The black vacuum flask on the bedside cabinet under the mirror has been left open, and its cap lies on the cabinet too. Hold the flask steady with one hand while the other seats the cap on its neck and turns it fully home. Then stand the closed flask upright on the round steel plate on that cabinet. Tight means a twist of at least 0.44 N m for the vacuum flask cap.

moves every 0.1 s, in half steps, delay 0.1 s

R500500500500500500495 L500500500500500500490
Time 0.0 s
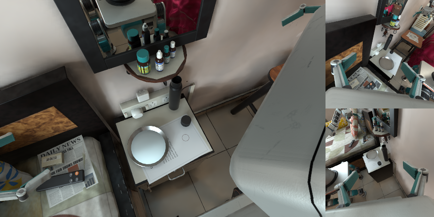C564 R597603352420558486486505599144e695609306 L419616276556548568580492440144e423625169

R493510498 L512500493499500506500
R481524492500502500487 L532502480495502514471
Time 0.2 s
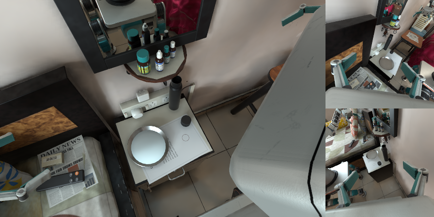C564 R596604352420558486486505599142e695609306 L420616275555548568580492440142e423625169

R463544486500504497500 L562512475493502523500
R448560482500506497490 L587526478491502530478
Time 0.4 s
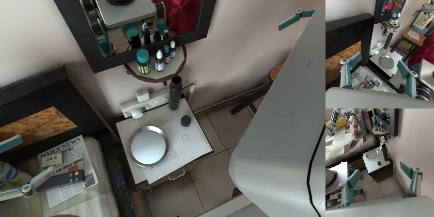C564 R594607351420558487487505599131e694611305 L424616273553553567580496440115e425625166

R436576476502508496500 L603548498491502530500
R426588474502508496490e472560487 L609568526494502525486e526530497
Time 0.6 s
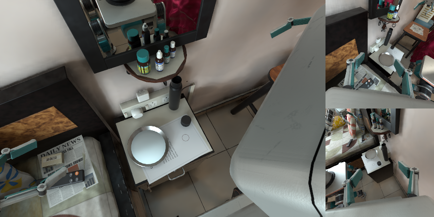C564 R589613349420559489489505599121e693614304 L432620272547559565580502440100e427626164

R422592472503508498500e467564487 L609580552498502517500e524538517
R421594470502508496490e465564487 L607584569500502510494e520544532
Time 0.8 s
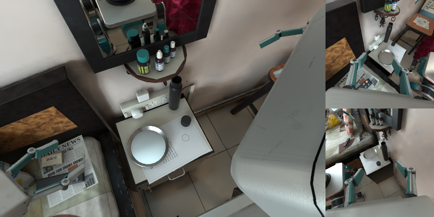C564 R582621347421560491492504600112e690620303 L442627276544563564579506440088e429629165

R421594470502510496500 L603584580502500506500e519546544
R421594470502510496493 L601582586504498502497e522552554
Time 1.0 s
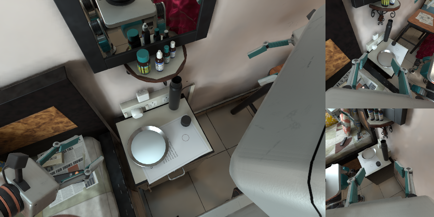C564 R575629344421562493494504600102e687625302 L451634283543564563579507439083e430633168

R421596470503510498500 L597582592506498498500e531560562
R421596470503508498495 L597578595506498495500e540568570
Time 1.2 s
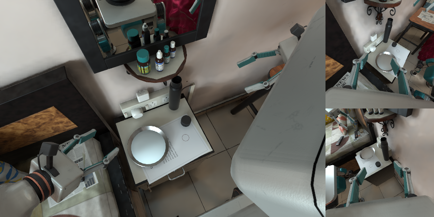C564 R568637342422562496497503600095e683630301 L459641291542564564579508440080e432638173

R421596470502508496500 L596576597507496492500e552572576
R420596469502510496500 L599572598507496492500e563572578
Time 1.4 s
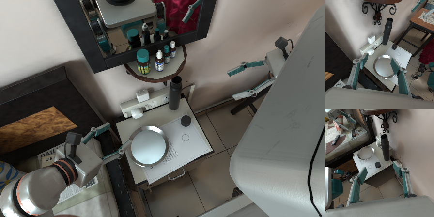C564 R562646339422563498499503600090e679636300 L467648299543562566580508441080e436644180

R421598470502510496500 L602570601507496489500e576572578
R423598469502510496500 L603564602509496488500e586568578
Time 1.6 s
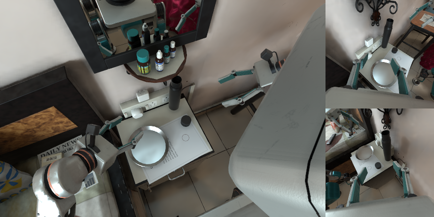C564 R555654336423564500502502600090e674641298 L475654308544559567581506441080e442650187

R423598469502510496500 L604562604509496485500e595564576
R423598469503510495500 L606558603509496485500e602558572
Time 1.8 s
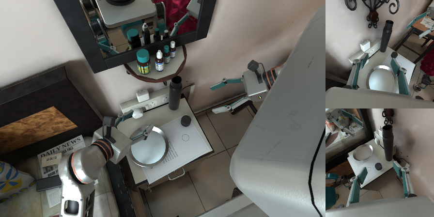C564 R548662334424565502505502600090e669646295 L484659316546556569582505442080e449655194

R429588471502508496500 L598550593507496487500
R440574476502508496500 L586542580507496489500
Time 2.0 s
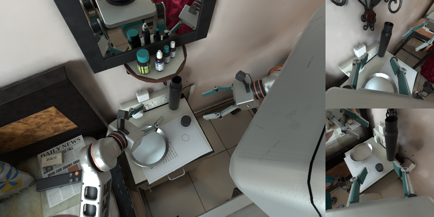C564 R541670331425566505507501600090e663650292 L493663325547552571582502443080e457660200

R455558482 L566532562505496491500
R466544486 L549526546505496493500
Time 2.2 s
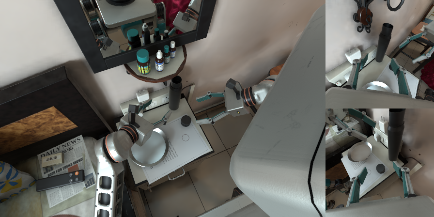C564 R537676329426566506509501600090e660653290 L499666331548549573583501444080e463662204

R478530492502502499500 L532518531503498495500
hold
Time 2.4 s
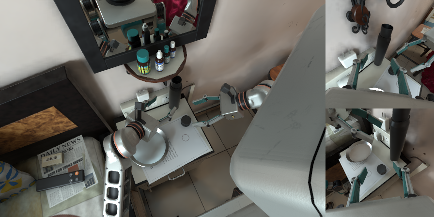C564 R535679328426567507510500600090e658655289 L502668334548548573583500445080e467663206

R496506498
hold
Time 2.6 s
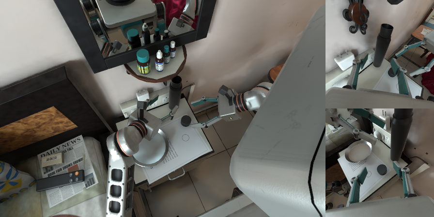C564 R534679328426567508510500599090e657655288 L503668335549547574583500445080e467663206

hold
L508504514502500499497
L519508528502500499493
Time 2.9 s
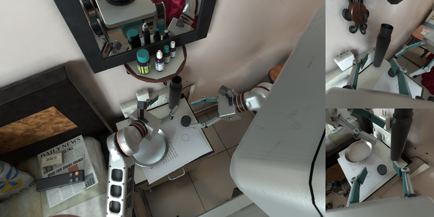C564 R534680328426567508510500599090e657655288 L503668335549547574583500445080e468663207

L532512544503500498500
L539516553503500498497e543506542
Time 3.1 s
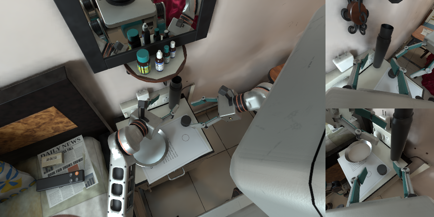C564 R534680328426567508510500599090e657655288 L505669338549546574583500445073e470663210

L537516554503498498500e546506543
L537514550503498498500
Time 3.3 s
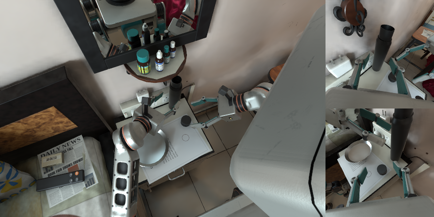C564 R534679328426567508510500599090e657655288 L508671342549545574583500445070e474664213

L529512541504498499500
L523508530504500499500
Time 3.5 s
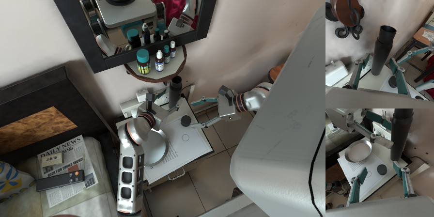C564 R534680328426567508510500599090e657655288 L511672347549544575584500445070e476664217

L517506522502500499497
L511504517502500499491
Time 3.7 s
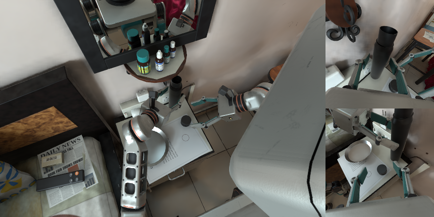C564 R534679328426567508510500599090e657655288 L513673349550543576584500445068e478664218

L506502511
L502498503500500500460
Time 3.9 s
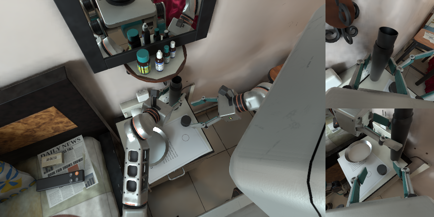C564 R534679328426567508510500599090e657655288 L514673351550542576584500445061e478664219

L501496502500500500460
L500498500500500500460
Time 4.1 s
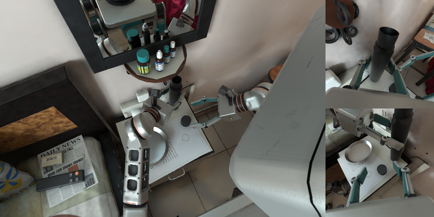C564 R534680328426567508510500599090e657655288 L514673351550542576584500445050e478664219

L500498500500500500490
L500496500500500500490
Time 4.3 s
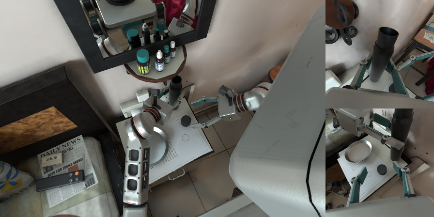C564 R534679328426567508510500599090e657655288 L514673351550543576584500445050e478664219

L500494497500500500490
L501488489
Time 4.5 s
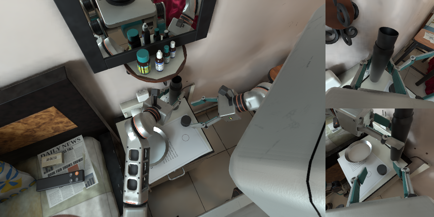C564 R534679328426567508510500599090e657655288 L514672351550543576584500445050e478664220

L499480473500502500500
R500500500500500497500 L496472452500506500500
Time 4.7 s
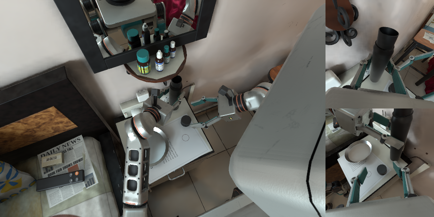C564 R534679328426567508510500599090e657655288 L514671349550543576584500445050e478664218

R496504498499498488500 L489464425502510499500
R493508498500494477495 L485462400502514499500e452498429
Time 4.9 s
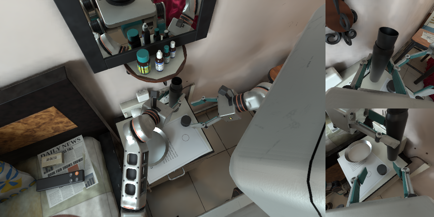C564 R534680328427568507510500600090e656655289 L513668344551543574582500443050e475664214

R490514497500490464500 L483468384502518499500e445494413
R486516495500486454492e443454618 L484476378500520500500e443488408
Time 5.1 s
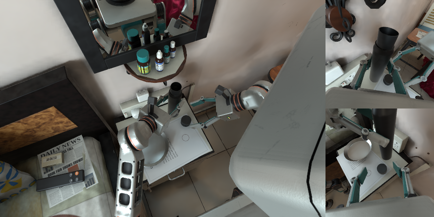C564 R533681328433574506507499600088e653653295 L512665334555542572580500440050e471664207

R485520497500484444500e426426649 L484486373500522500500
R486520498500482439497e407408657 L483490371499522498500
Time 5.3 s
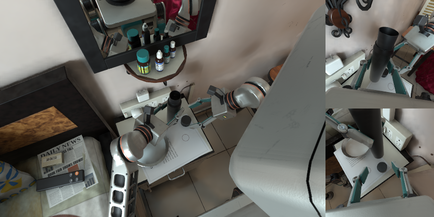C564 R532682327445583503502498600082e647648307 L511664324559543569576500435050e466663199

R487522500501482436500e388396646 L485494380499520498500
R489520499501482436500e375390626 L487496396500518500500
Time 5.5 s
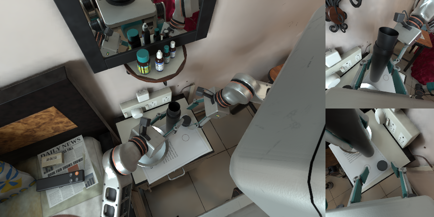C564 R530684327461592501496497600079e638640319 L510663313563543565572500431050e461660190

R490518500500484442500e374392599 L490496419500514500500
R491514502501486449497e383404571 L493498439500512500500
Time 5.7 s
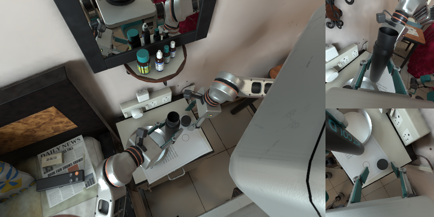C564 R529686327478598500491498600079e627631329 L509663305565543563569500428050e458658183

R494510502501488459500e402424546 L496498462
R496506501501490469500e424444529
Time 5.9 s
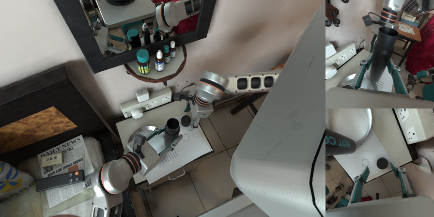C564 R529687327492600500487499599076e618624333 L508663301567543561567500426050e457656180

R497504500501494482500
hold
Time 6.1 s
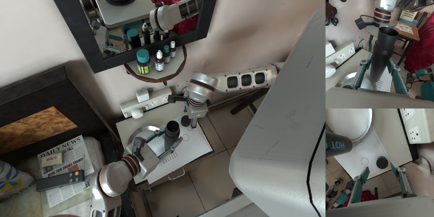C564 R528688327499600500485500599076e613620335 L508663300567543560567500426050e457656179

hold
R498498501
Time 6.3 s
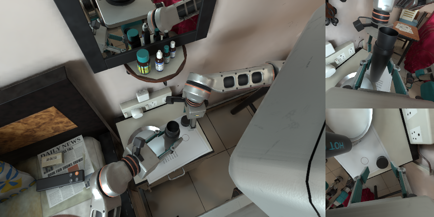C564 R528688327500600500484500599076e612620335 L508663300567543560567500425050e456656179

hold
hold
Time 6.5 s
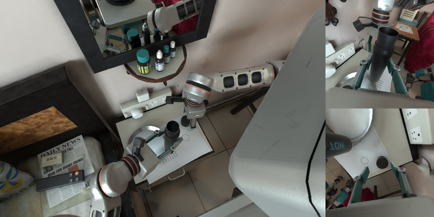C564 R528688327500600500484500599076e612620335 L508663300567543560567500425050e456656179

R500500500
R500502500500500500497
R500514503e498496501
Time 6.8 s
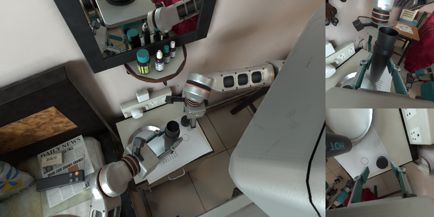C564 R528688327500600500484500599076e612620335 L508663300567543560567500425050e456656179

R498530507e495492504
R497540510500500500496e492490503
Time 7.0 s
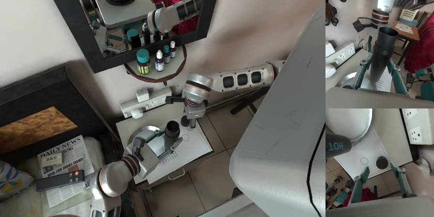C564 R528690327500600500484500599073e612619335 L508663300567543560567500426050e456656179

R497542510500500500496e492492503
R496536508e494492502 L499498498
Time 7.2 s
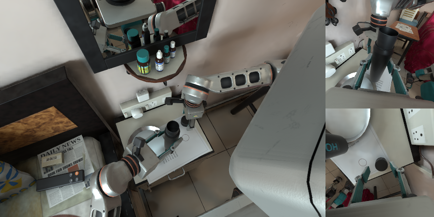C564 R528694328500600500484500599069e611618336 L508663300567543560567500426050e456656179

R497528505e494494502
R498520504e495494504
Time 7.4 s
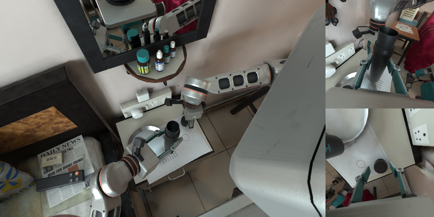C564 R527696329500600500484500599069e610618336 L508663300567543560567500426050e456656179

R500514503500500500486e497494502
R500508503e498494504
